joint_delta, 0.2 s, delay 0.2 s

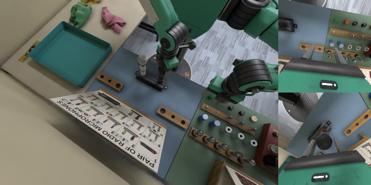R joints 140 -2 -125 111 -43 49 115, 417 65 202, 1 0 -100, 60 80 1, 65. L joints 94 69 -81 127 99 -99 -121, 441 316 211, 1 0 -100, 0 100 0, 67. Torso joints 582. Base. Camera 735 149 745, -26 -21 -94, -54 84 -4

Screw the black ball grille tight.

R412553579501378583098500 B500500500
